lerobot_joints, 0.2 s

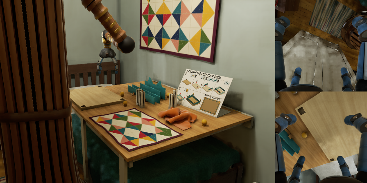R joints 95 40 -100 111 40 -100 -22, 506 -445 256, 1 -1 -100, 79 62 0, 163, tips 0 -93 179, 89 0 179, 0 89 179, -89 0 179. L joints -42 47 84 95 -47 -98 43, 664 327 290, 0 0 -100, 0 -100 0, 195, tips 0 110 179, 110 0 179, 0 -110 179, -110 0 179. Torso joints 682. Base. Camera -1393 -290 645, 94 -20 -29, -20 -98 2
{"right_j1.pos": 95.1, "right_j2.pos": 40.5, "right_j3.pos": -99.6, "right_j4.pos": 111.2, "right_j5.pos": 39.9, "right_j6.pos": -99.6, "right_j7.pos": -22.3, "right_grip.pos": 83, "right_thumb_x.pos": 0.0, "right_thumb_y.pos": -93.3, "right_thumb_z.pos": 179.3, "right_index_x.pos": 89.3, "right_index_y.pos": 0.0, "right_index_z.pos": 179.3, "right_middle_x.pos": 0.0, "right_middle_y.pos": 89.3, "right_middle_z.pos": 179.2, "right_ring_x.pos": -89.3, "right_ring_y.pos": 0.0, "right_ring_z.pos": 179.3, "left_j1.pos": -42.1, "left_j2.pos": 47.4, "left_j3.pos": 83.6, "left_j4.pos": 94.5, "left_j5.pos": -47.4, "left_j6.pos": -97.7, "left_j7.pos": 43.2, "left_grip.pos": 100, "left_thumb_x.pos": 0.0, "left_thumb_y.pos": 109.7, "left_thumb_z.pos": 178.8, "left_index_x.pos": 109.8, "left_index_y.pos": 0.0, "left_index_z.pos": 178.8, "left_middle_x.pos": 0.0, "left_middle_y.pos": -109.8, "left_middle_z.pos": 178.8, "left_ring_x.pos": -109.8, "left_ring_y.pos": 0.0, "left_ring_z.pos": 178.8, "t1.pos": 682.2, "forward.pos": 0.0, "left.pos": 0.0, "turn_left.pos": 0.0}

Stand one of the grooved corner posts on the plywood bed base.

{"right_j1.pos": 98.7, "right_j2.pos": 48.0, "right_j3.pos": -104.9, "right_j4.pos": 111.6, "right_j5.pos": 45.7, "right_j6.pos": -94.1, "right_j7.pos": -17.1, "right_grip.pos": 79, "right_thumb_x.pos": 0.0, "right_thumb_y.pos": -86.3, "right_thumb_z.pos": 179.3, "right_index_x.pos": 85.3, "right_index_y.pos": 0.0, "right_index_z.pos": 179.3, "right_middle_x.pos": 0.0, "right_middle_y.pos": 85.3, "right_middle_z.pos": 179.2, "right_ring_x.pos": -85.3, "right_ring_y.pos": 0.0, "right_ring_z.pos": 179.3, "left_j1.pos": -42.1, "left_j2.pos": 47.4, "left_j3.pos": 83.6, "left_j4.pos": 94.4, "left_j5.pos": -47.4, "left_j6.pos": -97.6, "left_j7.pos": 43.2, "left_grip.pos": 100, "left_thumb_x.pos": 0.0, "left_thumb_y.pos": 109.7, "left_thumb_z.pos": 178.8, "left_index_x.pos": 109.8, "left_index_y.pos": 0.0, "left_index_z.pos": 178.8, "left_middle_x.pos": 0.0, "left_middle_y.pos": -109.8, "left_middle_z.pos": 178.8, "left_ring_x.pos": -109.8, "left_ring_y.pos": 0.0, "left_ring_z.pos": 178.8, "t1.pos": 682.3, "forward.pos": -0.1, "left.pos": 0.0, "turn_left.pos": 0.0}
